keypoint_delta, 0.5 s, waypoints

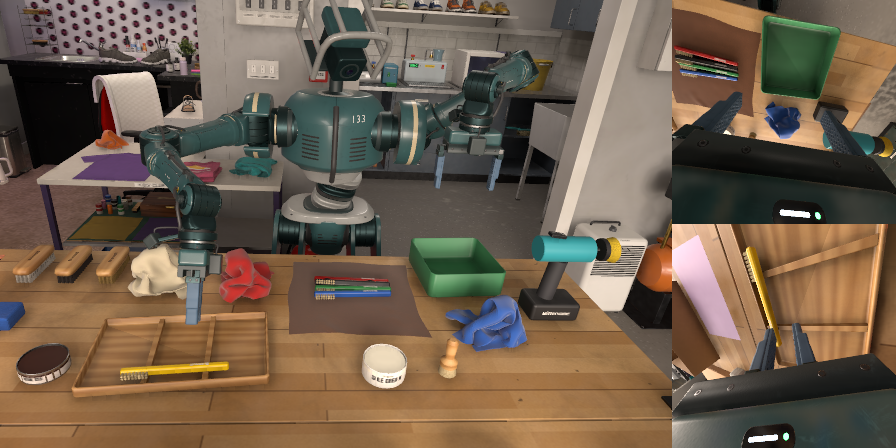R -229 518 681, 1 88 -47, -13 47 87, 24. L 305 339 968, 0 100 0, 100 0 3, 110. Base. Camera 604, 2 43 90, 100 -6 0

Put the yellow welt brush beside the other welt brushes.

R479536459501489487500494484 B500500500
